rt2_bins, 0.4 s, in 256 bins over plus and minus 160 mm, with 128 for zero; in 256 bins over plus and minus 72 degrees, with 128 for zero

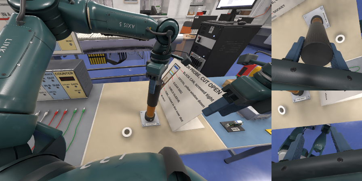R 342 -155 270, 5 28 -96, 44 -87 -23, 60. L 433 43 248, 0 0 -100, -97 25 0, 54. Base. Head 18 41. Camera 109 26 499, 72 23 -66, 31 -95 0

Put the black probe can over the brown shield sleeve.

0 128 128 128 128 128 128 117 128 128 90 128 128 128 156 128 128 128 128 128
